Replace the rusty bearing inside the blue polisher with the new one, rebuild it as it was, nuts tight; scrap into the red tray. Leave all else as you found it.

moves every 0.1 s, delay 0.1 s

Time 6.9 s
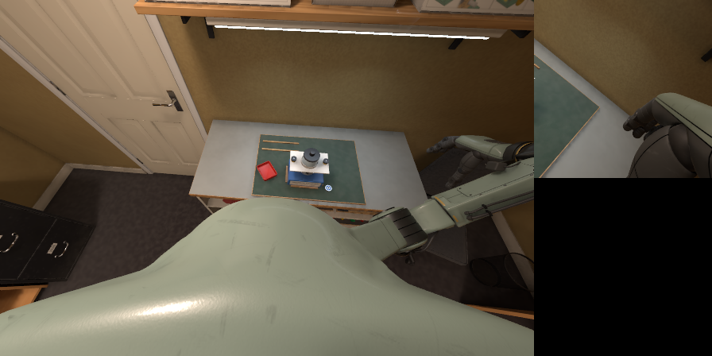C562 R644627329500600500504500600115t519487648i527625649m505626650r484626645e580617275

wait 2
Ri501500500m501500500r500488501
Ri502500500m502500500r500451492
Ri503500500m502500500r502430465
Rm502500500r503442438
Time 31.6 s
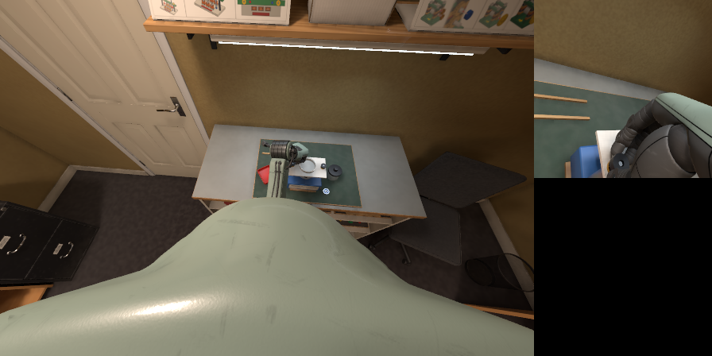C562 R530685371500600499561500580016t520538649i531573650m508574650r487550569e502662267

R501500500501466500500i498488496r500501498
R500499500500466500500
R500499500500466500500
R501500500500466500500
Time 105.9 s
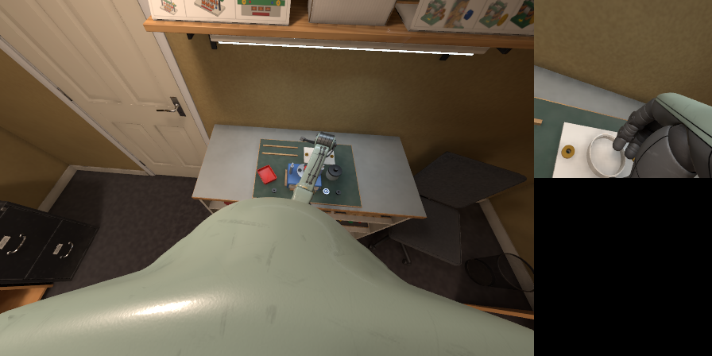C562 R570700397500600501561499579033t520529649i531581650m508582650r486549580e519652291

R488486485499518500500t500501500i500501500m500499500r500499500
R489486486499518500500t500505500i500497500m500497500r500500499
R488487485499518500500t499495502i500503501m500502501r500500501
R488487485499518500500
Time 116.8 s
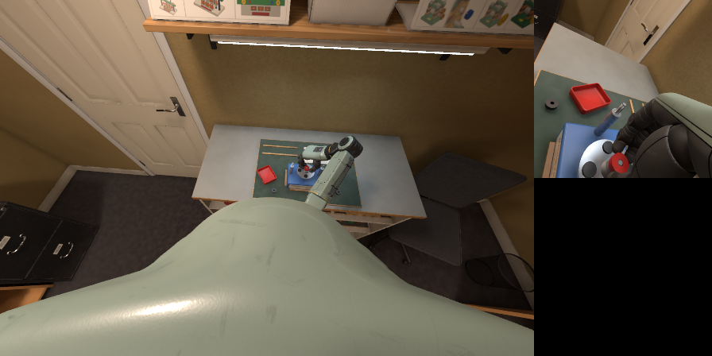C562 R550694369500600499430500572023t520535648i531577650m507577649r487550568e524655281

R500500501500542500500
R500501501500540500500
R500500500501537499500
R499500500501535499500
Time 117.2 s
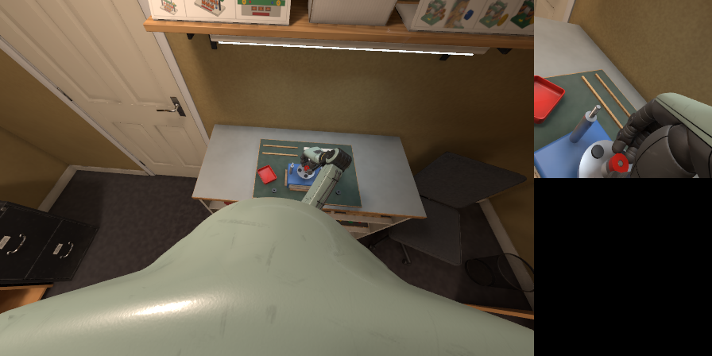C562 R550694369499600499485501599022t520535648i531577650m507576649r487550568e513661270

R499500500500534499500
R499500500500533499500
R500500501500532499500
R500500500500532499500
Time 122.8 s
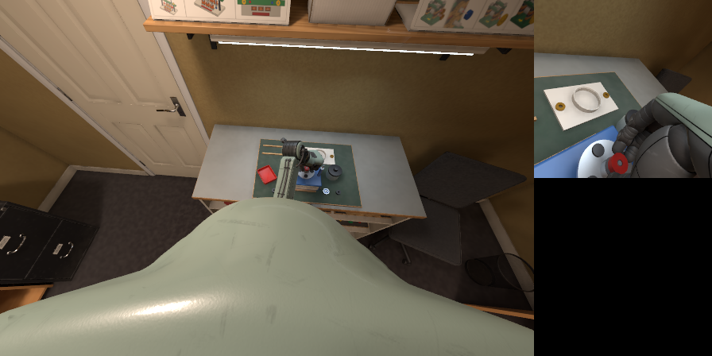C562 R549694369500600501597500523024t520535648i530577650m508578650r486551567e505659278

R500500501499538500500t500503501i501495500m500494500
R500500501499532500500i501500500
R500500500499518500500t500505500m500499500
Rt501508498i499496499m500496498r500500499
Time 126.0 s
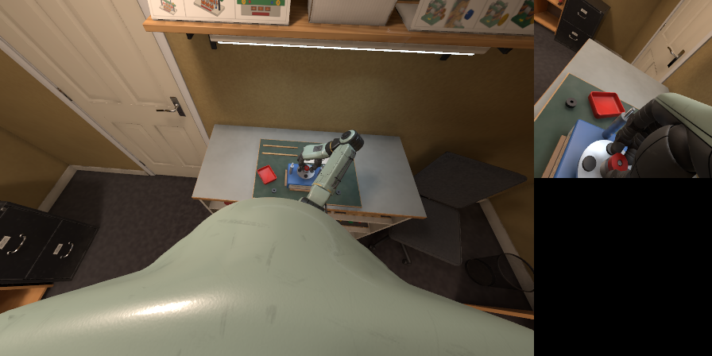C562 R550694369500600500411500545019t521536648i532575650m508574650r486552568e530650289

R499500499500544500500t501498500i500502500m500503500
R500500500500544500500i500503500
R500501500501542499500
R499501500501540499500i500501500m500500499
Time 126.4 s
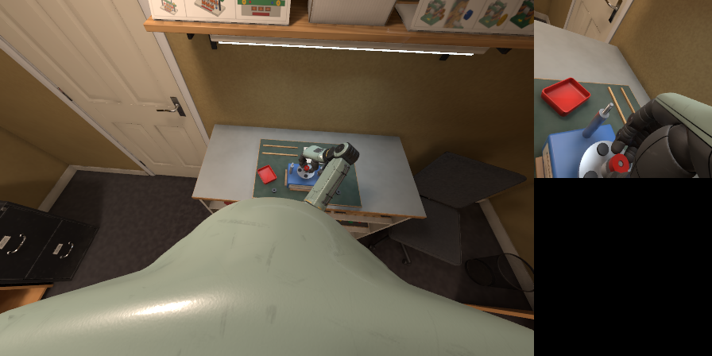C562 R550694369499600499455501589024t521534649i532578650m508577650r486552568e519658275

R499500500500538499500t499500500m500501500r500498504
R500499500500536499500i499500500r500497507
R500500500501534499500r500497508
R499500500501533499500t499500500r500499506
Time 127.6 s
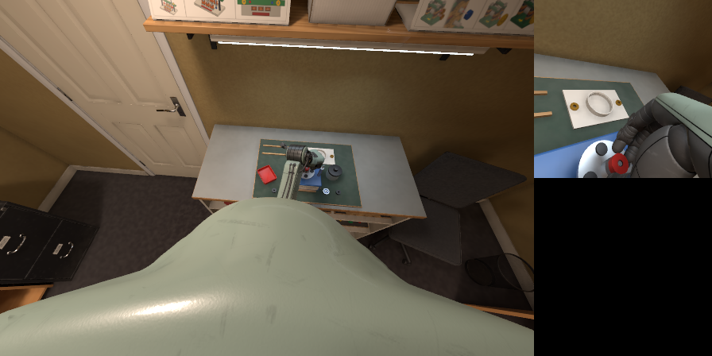C562 R550694369500600500590500543025t520534649i531578650m508578650r487549579e505661274

R500500501499540500500t500501500i500498500m500499500
R500500501499539500500t500504500i500495500m500495500
R500500501499535500500t500505500i500494500
R500500500499511500500t500499500i500495500m500495500
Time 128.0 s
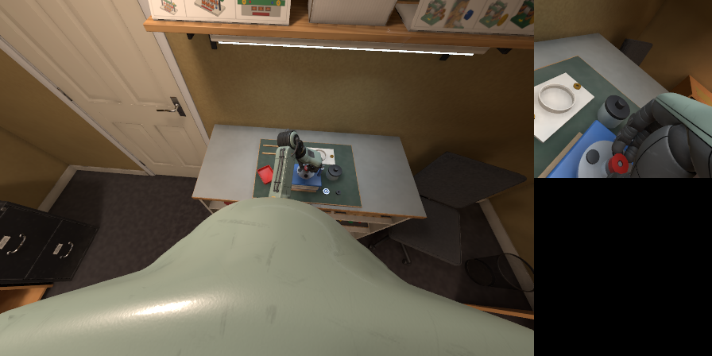C562 R550694369500600501599500486021t519535649i531575650m508576650r487549579e505655288

R500500499499482500500t501507498i499497499m500497498
R499500498500466500500t502516495i499494497m500492496r500500497
R499500499500460500500t502526492i498490496m500490495
R500499499500460500500t501524492m500489495r500500496
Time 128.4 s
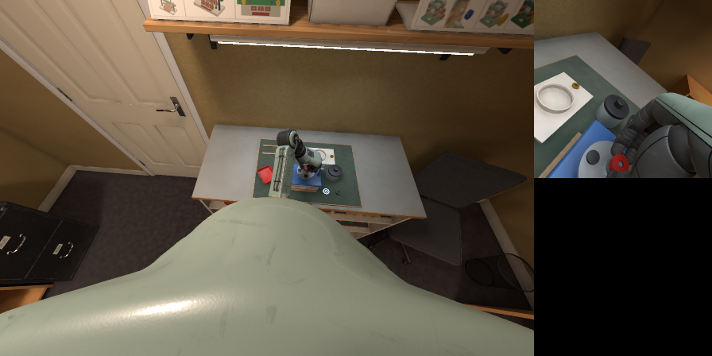C562 R549694369500600500599500512017t521537648i531573650m508574650r487549578e505659278

R500499499500461500500t500523492i498488496m499488495r500500497
R500499499501463500500r500500497
R500499499501465500500r500500497
R501499500501466500500m500488495r500501497
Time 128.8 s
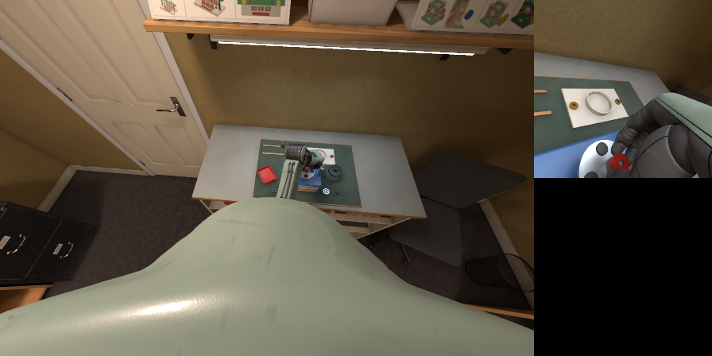C562 R549694369500600499577500564016t521539648i531573650m507574650r487549574e505662267

R501499500500466500500
R501499500500467500500t499522492r500501497
R501499500501467501500
R501499500501467501500r500501497
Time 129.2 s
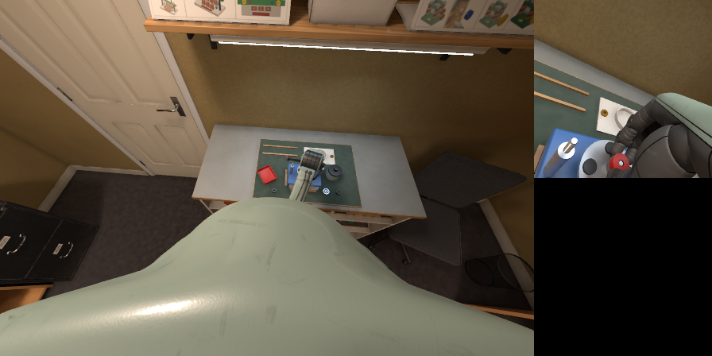C562 R550694369500600499536501593016t521538648i531573650m507574650r487550570e508662266

R501499500500466500500
R501499500500465500500
R501499500500463501500
R501499500500461501500
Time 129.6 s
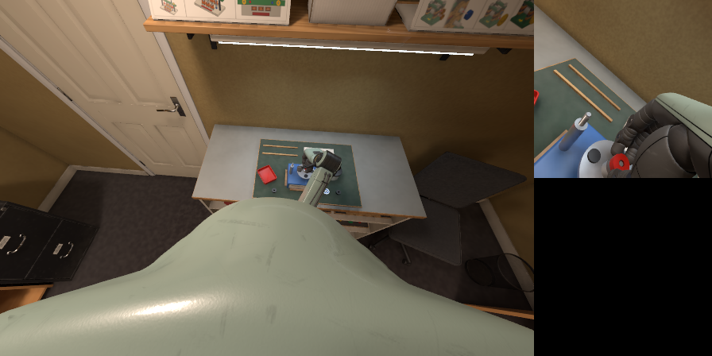C562 R550694369501600499485501599016t520538648i531573650m507574650r487551568e516660272

R501499500500460501500
R501499500500458501500
R501499501500455500500t500521493i498490497m500488495r500501500
R501499501500456500500t500511497i499495499m500494498
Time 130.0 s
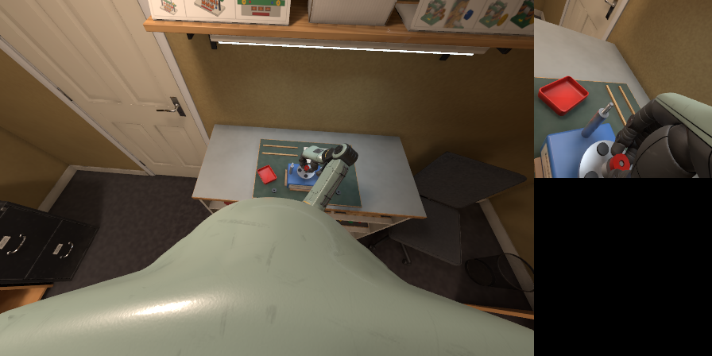C562 R550694369501600500431500572016t520538648i531573650m507574650r487551568e526653285

R501499501500459501500t500501500i500501500m499500500r500499500
R500499501500471501500t500499500m500501500r500499500
R500499500499487501500
R500499500t499500500i500500499m500501500
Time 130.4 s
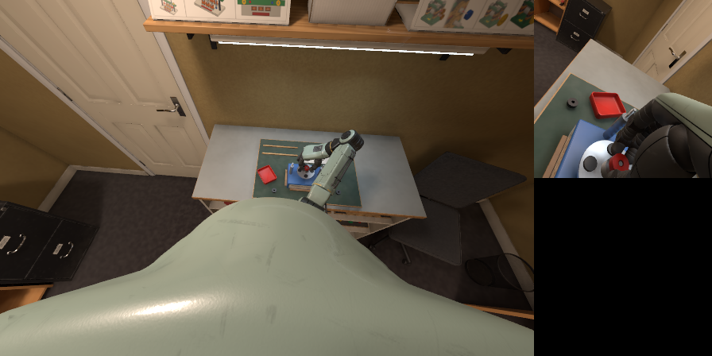C562 R550694369500600500405500530020t521536649i531575650m507576650r487550568e532646295

R500499500500500500500t499499500i500501500m500502500
Ri500502500
Rt499499499
R500500500500510500500
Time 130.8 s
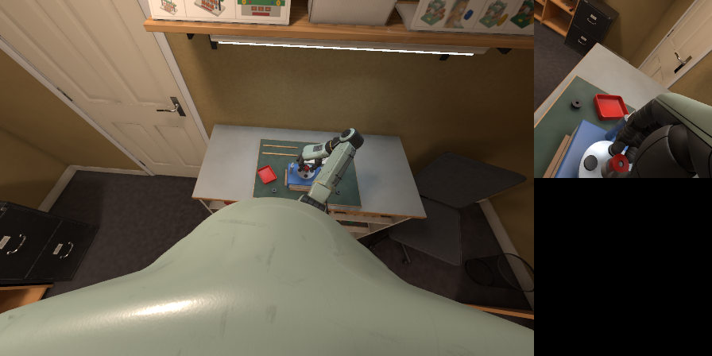C562 R550694369500600500404500529023t520535649i531576650m507578650r487550568e532646295

R500500500500525500500
R499500499500536500500i500501500r500499502
R499500499500542500500t500500501r500499504
R499500499501544500500r500499505
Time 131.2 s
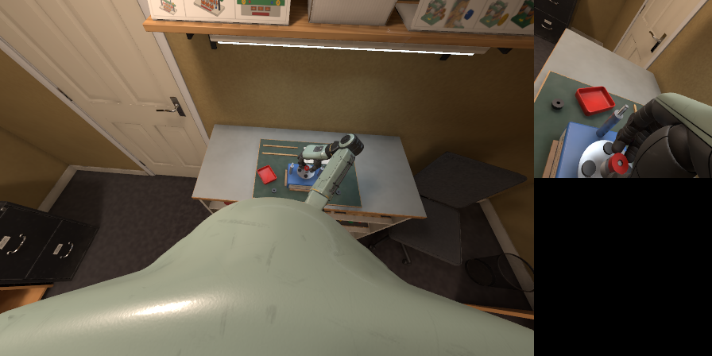C562 R550694369500600499424500565024t520535648i531577650m507578650r487550569e526653284

R500500499501543499500m501501500r500499507
R500500500500541499500i500501500r500499506
R499500501500538500500t500499500r500500505
R499501500501537500500r500500503
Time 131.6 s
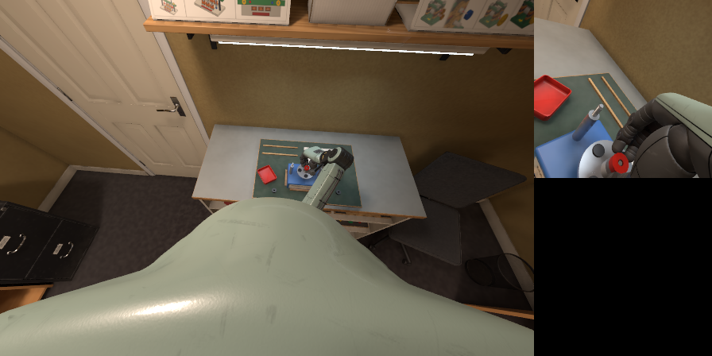C562 R550693369500600499478501597025t519535649i531578650m508579650r487548577e515660272

R500501500501535499500r500500502
R500500500500533499500
R499500500500533499500r500500501
R499500500500533499500
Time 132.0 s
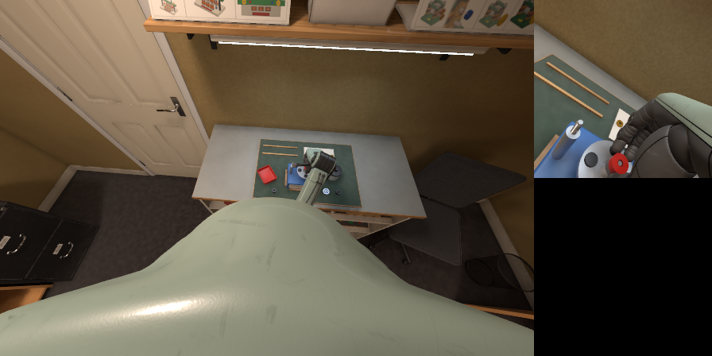C562 R550693369499600500530500595026t519534649i531579650m508579650r487548579e508662266

R500500500500532499500
R500500501500532499500
R499500501500533500500
R499500501499534500500
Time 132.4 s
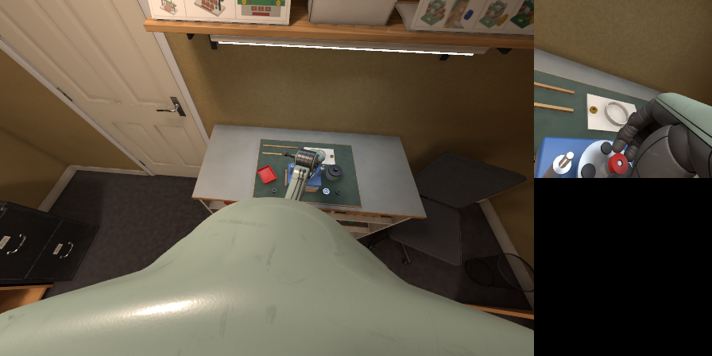C562 R550694369500600500572500569026t519534649i531579650m508579650r487548580e505662268

R500500501499536500500
R500500501499538500500
R500501500499539500500
R500500500499539500500t500503500i500498500m500496500
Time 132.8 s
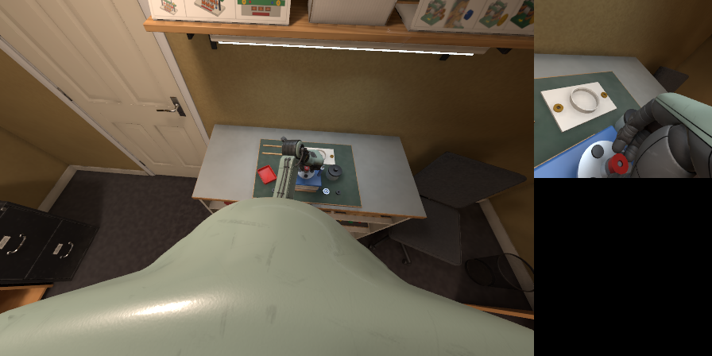C562 R550694369499600501598500520026t519534649i531579650m508579650r487548580e505659279

R499500501499538500500t500505500i500496500m500495500
R499500501499523500500i500496500m500494500
R500500500499493500500t500499500i500496500m500499500
R500500499499471500500t501504499i500499500m500497499
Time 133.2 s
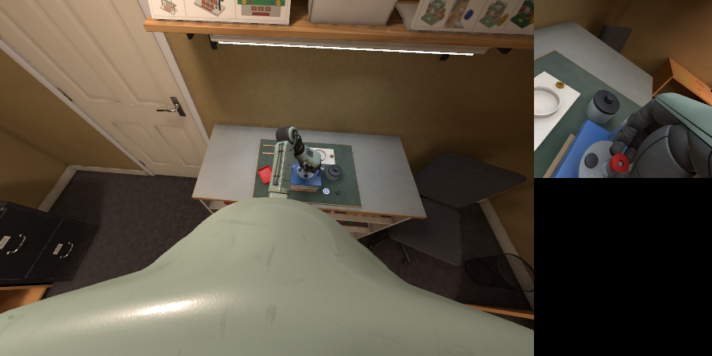C562 R550694369500600501598500480020t519536649i531575650m508575651r487548580e505656286

R500500499499462500500t502514496i499495498m499493497r500500498
R500500499500460500500t502524493i498491497m499490496r500500496
R500500500500460500500t502525491i498488496m499489495
R500499500500462500500i498487496r500500496
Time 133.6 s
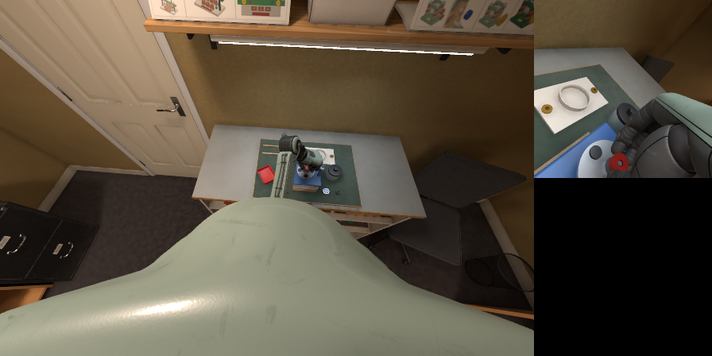C562 R550694369500600499593500536016t521539648i531575650m507573650r487549577e505661273

R501499500501465501500t501524492m500489495r500500497
R501499500501466501500t500523492r500500497
R500499500501467500500r500501497
R500499500501468500500
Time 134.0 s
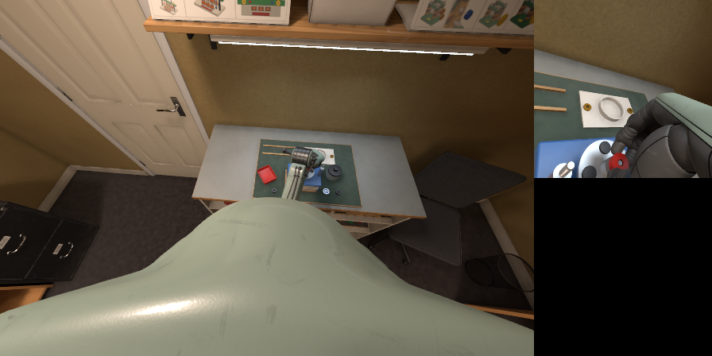C562 R549694369500600499562501579015t520539648i531574650m507573649r487549573e506662266

R500499500501467500500r500501497
R500499500500467500500
R500499500500468500500r500501497
R500499500500466501500
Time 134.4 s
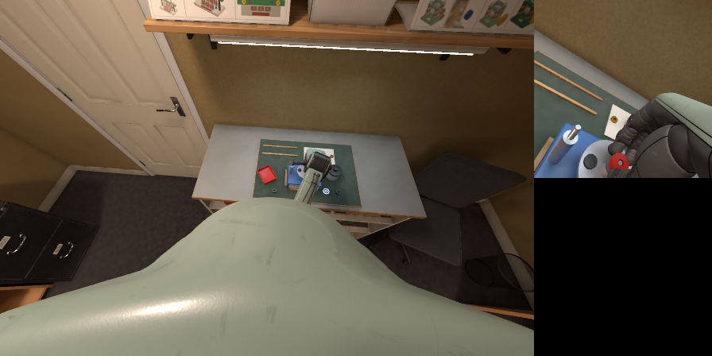C562 R550694369501600500516500599015t520539648i531574650m507573649r487550570e510662267

R500499501500465501500
R500499501500463500500t500523492r500501499
R500499500500461500500
R500500500500459500500
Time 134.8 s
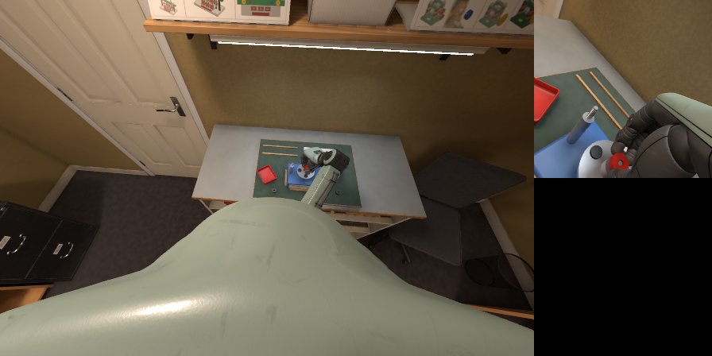C562 R550694369500600500462500593015t520539648i531574650m507573650r487551567e520658276

R500499500499456500500
R500499500499456500500t500516495i499492497m500493497
R500499500499459501500t500504499i500498499m500498499
R499499500500471501500t500499500i500501500m500501500
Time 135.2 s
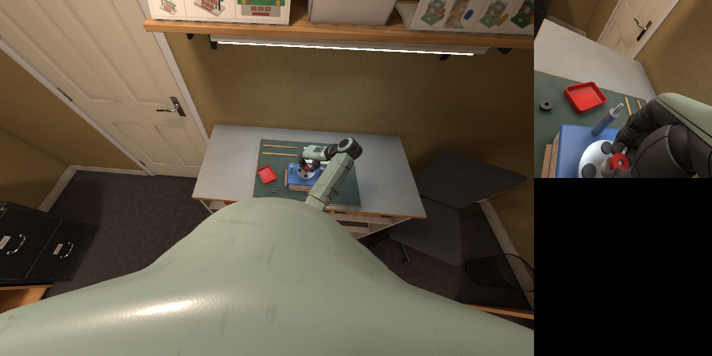C562 R550694369500600500414500551016t520539648i531574650m508573650r487551567e530649291

R499499500500501500500
R499499499499527499500i499501500m500501500
R499500498500540500500t500500499m500501500
R499500499500544500500t501498500i500503500m500503500
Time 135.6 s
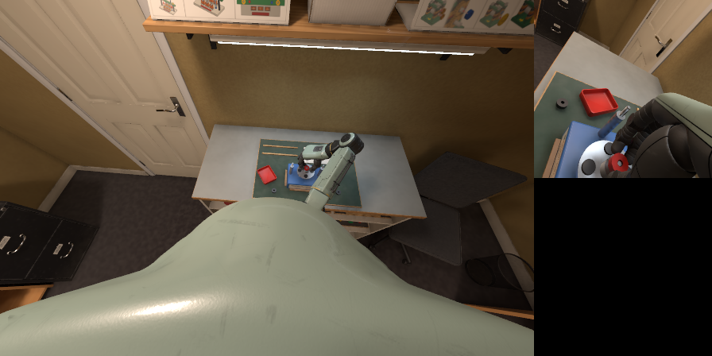C562 R550693369500600499419501559020t519536649i531576650m507575650r487551567e527653285

R500500500500544500500
R500500500501542500500i500501500m500501499
R500501500501540499500r500500501
R499500500500538499500m500501500r500498506
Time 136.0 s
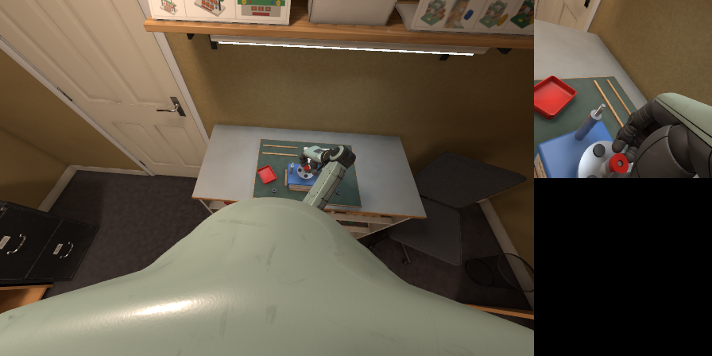C562 R550693369499600499472500596024t520534649i531578650m508577649r487551567e516660272

R499500500500536499500r500497508
R500500500501534499500r500497508
R500500500501533499500i500501500r500499506
R500500500500532499500m501500500r500500504
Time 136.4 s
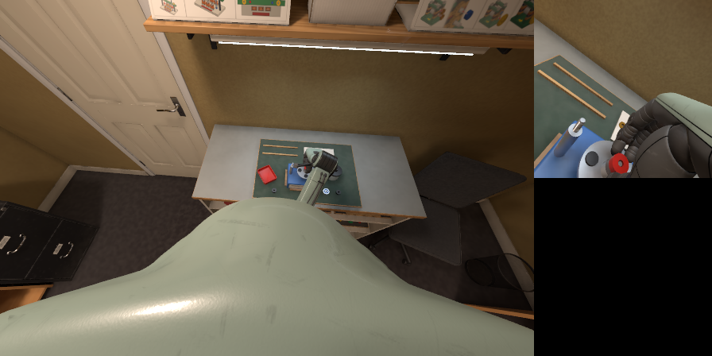C562 R550693369499600500525501597024t520534649i531578650m508578650r487548576e509662266

R499500500500532499500
R499500501500532499500
R500500501500532500500r500500501
R500500501500533500500
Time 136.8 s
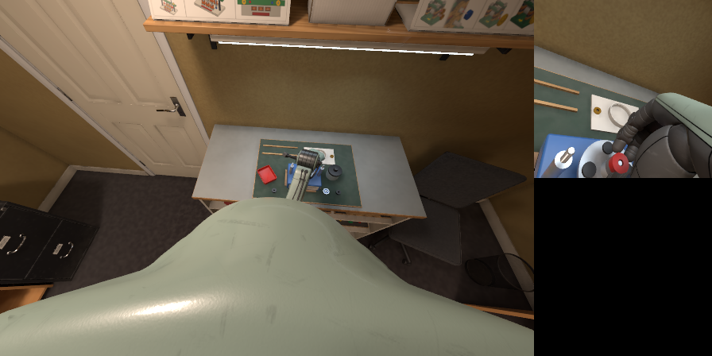C562 R550694369500600500568501574025t520534649i531579650m508578650r487548579e506662267

R500500500500535499500
R499500500500537499500
R499500501499538500500
R500500501499539500500t500501500i500499500m500499500
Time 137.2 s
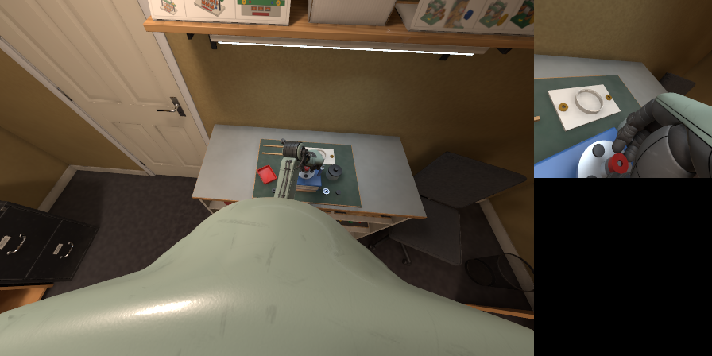C562 R549694369500600501596500528025t520534649i531579650m508578650r487548580e505660277

R500500501499539500500t500504500i500496500m500496500
R500500501499536500500t500505500m500495500
R500499501499523500500t500499500i500496500m500495500
R500499500i500496500m499500500
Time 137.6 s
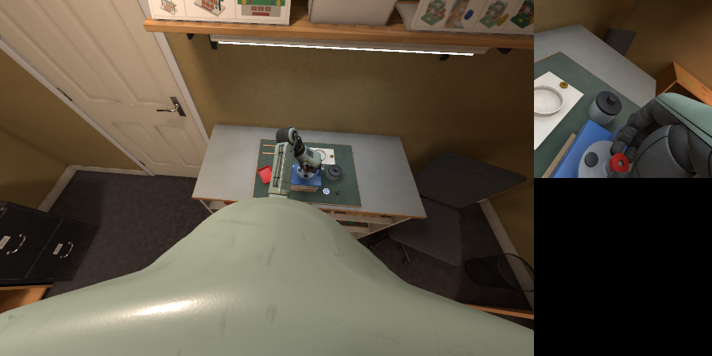C562 R550693369501600501596499474020t519536649i531575650m509576650r487548580e506654291

Rt501509498i499497499m499496498r500500499
Rt502520495i498494498m499491496r500500496
Rt502521494i498493497m500491496
Rt501518494i499492497r500500496
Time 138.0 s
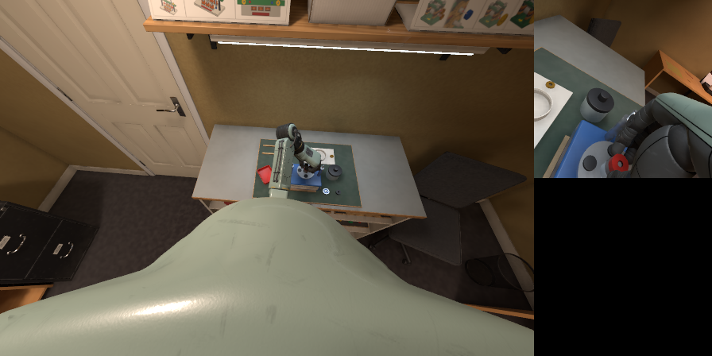C562 R549693370500600500596500471017t520538648i530574650m508574650r487548577e506654291

R500500499500493500500t501516495r500500497
R501500499500479501500r500500497
R500500499500467501500r500501497
R500500499500461500500t501517495r500501497
